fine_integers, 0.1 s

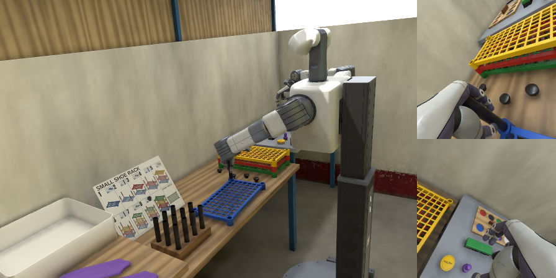R 495 -659 371, 0 0 -100, 98 -20 0, 60, tips 15 9 124, 24 84 125, 6 84 125, -10 40 66, -21 39 60. L 608 -138 96, 12 -12 -99, -69 71 -17, 19, tips 15 -27 125, 24 -61 125, 6 -61 126, -10 -40 66, -21 -39 60. Base. Camera -391 1325 848, 59 -75 -30, -80 -59 -10
49488,-65861,37134,24321,19829,-2,5993,1530,913,12422,2407,8418,12541,577,8394,12489,-981,4039,6566,-2096,3871,5970,60818,-13786,9636,-11543,28461,-2448,1942,1489,-2671,12478,2415,-6107,12530,641,-6119,12585,-986,-4026,6568,-2146,-3856,5956,0,0,0

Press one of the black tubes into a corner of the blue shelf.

49624,-65879,37118,24327,19833,-18,6004,1536,923,12425,2407,8511,12530,571,8477,12477,-989,4029,6484,-2060,3866,5973,60865,-13684,9635,-11526,28421,-2355,1513,1476,-2751,12442,2415,-5607,12530,641,-6119,12485,-988,-4034,6584,-2122,-3853,5968,-2,4,2
